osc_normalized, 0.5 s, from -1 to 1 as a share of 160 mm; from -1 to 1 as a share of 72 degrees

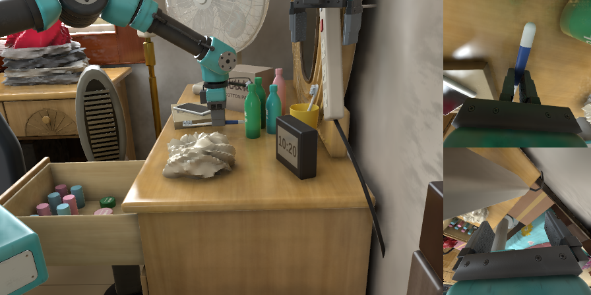R 670 -357 1025, 0 0 -100, 0 -100 0, 94. L 804 51 753, 1 -1 -100, -75 -66 0, 13. Camera -8 -739 1115, 67 65 -37, 68 -73 -5

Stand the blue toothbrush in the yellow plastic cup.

[0.000, 0.000, 0.000, 0.000, 0.000, 0.000, -1.00, -0.151, -0.151, 0.710, -0.175, 0.146, 0.229, 1.00]
